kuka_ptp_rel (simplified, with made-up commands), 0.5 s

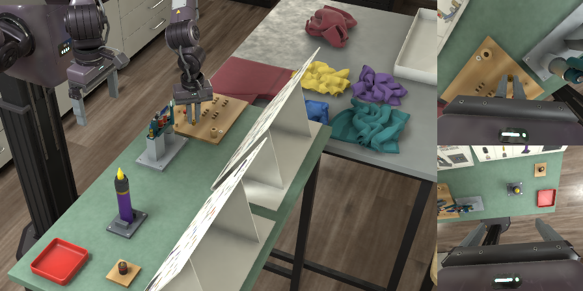R joints 164 36 -146 100 -85 51 128, 442 -289 328, 0 0 -100, 0 -100 0, 110. L joints 117 19 -128 101 -58 20 120, 474 89 51, -1 1 -100, -76 -65 0, 12. Torso joints 750. Base. Camera 1134 -1083 1047, -34 69 -63, 90 44 0

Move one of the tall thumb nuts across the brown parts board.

R: PTP_REL {A1 -0.10, A2 0.15, A3 0.03, A4 0.16, A5 0.15, A6 -0.18, A7 0.20}
L: PTP_REL {A1 -2.16, A2 0.17, A3 0.57, A4 -0.76, A5 -0.40, A6 -1.64, A7 -0.65}
L: GRIP(6.1)
SET_torso({t1 1.3})
